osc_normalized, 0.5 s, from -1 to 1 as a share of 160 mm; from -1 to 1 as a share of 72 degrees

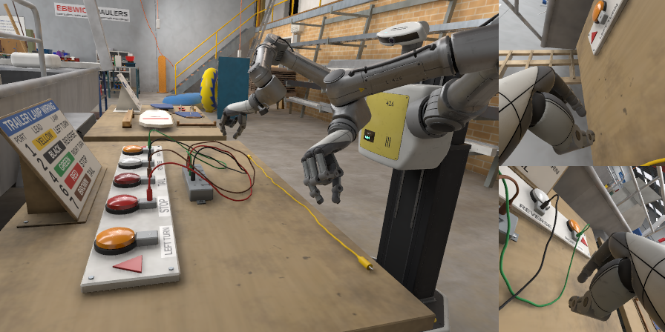R 620 -207 126, 8 -36 -93, 89 -40 23, 12, tips 15 30 134, 17 71 135, 6 47 80, -11 43 71. L 560 418 121, 1 59 -81, -98 -16 -13, 12, tips 15 -31 134, 17 -71 135, 7 -47 80, -11 -43 71. Base. Camera 909 984 370, -29 -91 -29, -96 28 5

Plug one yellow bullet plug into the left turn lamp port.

[-0.295, -0.199, -0.057, -0.210, 0.126, 0.118, 0.77, 0.000, 0.000, 0.000, 0.000, 0.000, 0.000, 0.000, 0.000, 0.000, 0.000, 0.000, 0.000, -0.191, 0.234, -0.158, 0.151, 0.068, -0.065, 0.76, 0.000, 0.000, 0.000, 0.000, 0.000, 0.000, 0.000, 0.000, 0.000, 0.000, 0.000, 0.000, 0.000, 0.000, 0.000]
